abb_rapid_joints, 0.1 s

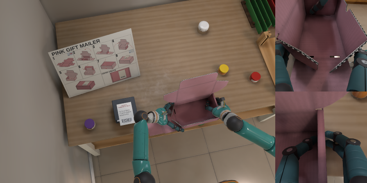R joints 34 33 -28 109 9 -78 139, 557 -210 829, 70 -5 -71, -10 -99 -2, 15, tips 0 -16 146, 12 16 146, -12 16 147. L joints 61 20 -28 48 99 -77 3, 549 -9 836, -13 -85 -50, -99 16 -2, 126, tips 0 81 142, 12 -78 144, -12 -78 144. Torso joints 471. Base. Camera 308 310 2146, 32 -12 -94, -35 -94 0
T_ROB_R: MoveAbsJ [33.6,33.5,-27.6,109.0,8.9,-78.4,139.2], vmax, fine, tool0;
T_ROB_R: g_MoveTo 15.2;
T_ROB_R: Set_thumb [0.0,-16.5,145.8];
T_ROB_R: Set_index [11.5,15.8,146.3];
T_ROB_R: Set_middle [-11.5,15.9,146.6];
T_ROB_L: MoveAbsJ [60.9,20.3,-28.4,47.8,98.7,-77.1,2.9], vmax, fine, tool0;
T_ROB_L: g_MoveTo 126.1;
T_ROB_L: Set_thumb [0.0,80.8,142.5];
T_ROB_L: Set_index [11.5,-78.2,144.1];
T_ROB_L: Set_middle [-11.5,-77.9,144.2];
Set_torso [471.2];
Set_base [0.0,0.0,0.0];

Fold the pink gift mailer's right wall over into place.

T_ROB_R: MoveAbsJ [31.6,32.4,-29.4,107.7,2.3,-74.5,141.8], vmax, fine, tool0;
T_ROB_R: g_MoveTo 15.5;
T_ROB_R: Set_thumb [0.0,-16.8,145.9];
T_ROB_L: MoveAbsJ [61.5,20.2,-28.4,47.2,98.7,-77.1,2.7], vmax, fine, tool0;
T_ROB_L: Set_thumb [0.0,78.8,143.5];
T_ROB_L: Set_index [11.5,-77.9,144.4];
T_ROB_L: Set_middle [-11.5,-78.1,144.1];
Set_torso [469.8];
